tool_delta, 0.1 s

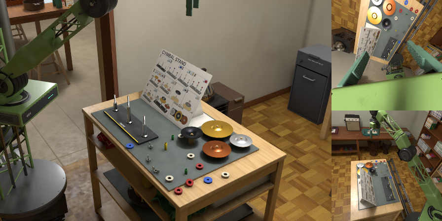R 106 413 1497, 0 100 0, -29 0 -96, 104. Base. Camera 1805, 0 50 87, 100 0 0

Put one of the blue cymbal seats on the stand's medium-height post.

R497502506500500499460 B500500500
